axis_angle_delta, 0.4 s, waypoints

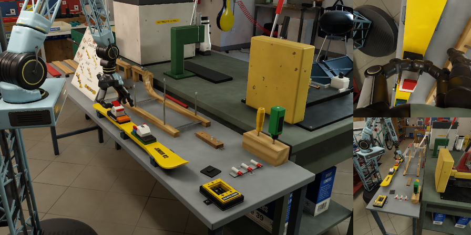R 363 317 84, 0 0 -100, 83 56 0, 1, tips 0 -14 157, 30 95 176, 0 11 161, -30 98 175. Base. Camera 432 -1310 722, 14 91 -40, 99 -16 0

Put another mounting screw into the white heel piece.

position: -0.8 -0.5 -0.1; rotation: 0.56 -0.83 0.00 8.9; gripper: 0.0; thumb: 0.0 0.3 -0.1; index: 0.0 0.0 0.0; middle: 0.0 -0.9 -0.6; ring: 0.0 0.1 0.0
base: 0.0 0.0 0.0
